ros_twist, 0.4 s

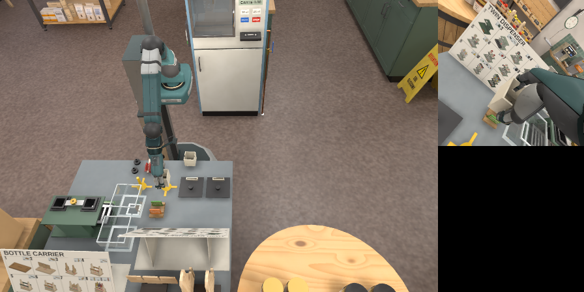R 86 -624 984, 0 0 -100, 2 -100 0, 53, tips 15 12 124, 23 79 125, 7 80 125. Base. Camera 418 -1341 2067, -6 64 -76, 100 3 -5

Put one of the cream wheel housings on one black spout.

twist: {linear: {x: 0.007, y: -0.080, z: 0.035}, angular: {x: -0.01, y: 0.00, z: 0.00}}
gripper: {position: 0.038}
thumb: {thumb_x: 0.000, thumb_y: 0.000, thumb_z: 0.000}
index: {index_x: 0.000, index_y: 0.000, index_z: 0.000}
middle: {middle_x: 0.000, middle_y: 0.000, middle_z: 0.000}
cmd_vel: {linear: {x: 0.000, y: 0.000}, angular: {z: 0.000}}
